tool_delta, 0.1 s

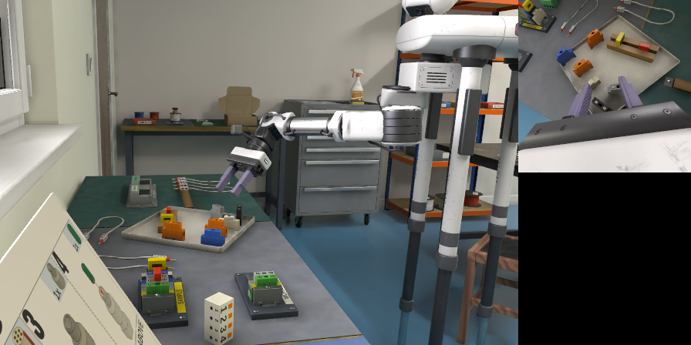R -69 303 1185, -51 68 -52, -71 0 70, 49. Base. Camera 396, 1 21 98, 100 -3 0

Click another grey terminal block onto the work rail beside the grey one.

R490519501495500504500
